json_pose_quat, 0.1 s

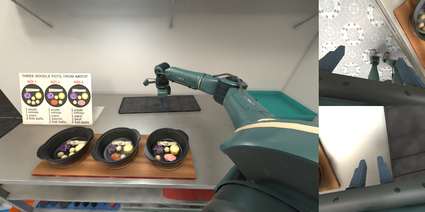R 565 -436 117, 9 -6 -99, 82 -57 11, 24. L 508 259 242, 0 0 -100, 0 -100 0, 110. Base. Head -38 35. Camera 99 -54 526, 65 -51 -57, -62 -79 0
{"right": {"position": [0.565, -0.436, 0.117], "rotation": [0.046, 0.885, 0.463, 0.028], "gripper": 0.024}, "left": {"position": [0.508, 0.259, 0.242], "rotation": [0.000, 1.000, 0.000, 0.000], "gripper": 0.110}, "base": [0.000, 0.000, 0.000], "head": [-0.665, 0.609]}

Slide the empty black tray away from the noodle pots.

{"right": {"position": [0.529, -0.428, 0.160], "rotation": [0.022, 0.886, 0.463, 0.017]}}
